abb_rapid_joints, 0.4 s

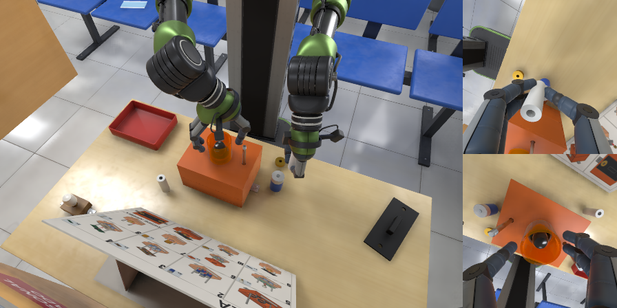R joints -23 18 72 38 -90 90, 509 34 159, 1 -3 -100, 40 -92 3, 72, tips 0 -45 145, 12 44 146, -12 44 146. L joints -3 -3 90 -13 -54 -156, 488 214 106, -8 -3 -100, 96 28 -9, 8, tips 0 13 142, 12 -13 145, -12 -12 145. Torso joints 806. Base. Camera 888 181 693, -54 -17 -82, -28 96 -2
T_ROB_R: MoveAbsJ [-23.4,17.7,72.5,38.2,-90.2,90.1], vmax, fine, tool0;
T_ROB_R: g_MoveTo 72.1;
T_ROB_R: Set_thumb [0.0,-45.2,145.4];
T_ROB_R: Set_index [11.5,43.9,146.3];
T_ROB_R: Set_middle [-11.5,44.0,146.3];
T_ROB_L: MoveAbsJ [-3.4,-3.0,90.0,-13.4,-54.2,-155.8], vmax, fine, tool0;
T_ROB_L: g_MoveTo 8.3;
T_ROB_L: Set_thumb [0.0,12.7,142.4];
T_ROB_L: Set_index [11.5,-13.3,145.4];
T_ROB_L: Set_middle [-11.5,-12.1,145.1];
Set_torso [805.7];
Set_base [0.0,0.0,0.0];

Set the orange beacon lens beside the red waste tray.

T_ROB_R: MoveAbsJ [-23.4,17.9,70.1,38.3,-88.4,88.7], vmax, fine, tool0;
T_ROB_R: g_MoveTo 72.4;
T_ROB_R: Set_thumb [0.0,-45.2,145.3];
T_ROB_R: Set_index [11.5,44.6,146.2];
T_ROB_R: Set_middle [-11.5,44.6,146.2];
T_ROB_L: MoveAbsJ [1.7,-1.1,73.8,-18.4,-40.5,-148.8], vmax, fine, tool0;
T_ROB_L: g_MoveTo 0.0;
T_ROB_L: Set_thumb [0.0,-14.3,127.4];
T_ROB_L: Set_index [11.5,13.7,131.3];
T_ROB_L: Set_middle [-11.5,12.4,132.6];
Set_base [0.0,-0.1,0.0];
